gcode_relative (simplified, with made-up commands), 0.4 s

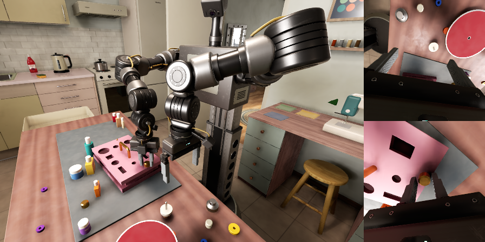R 497 41 925, 0 -1 -100, -68 74 0, 33. L 500 270 1042, 0 0 -100, 100 0 0, 110. Base. Camera 788 588 1413, -60 -67 -43, -75 66 2

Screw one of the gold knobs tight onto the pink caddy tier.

T1 G91 G1 X-0.3 Y0.4 Z0.1 A0.0 B0.0 C32.1 S14.9
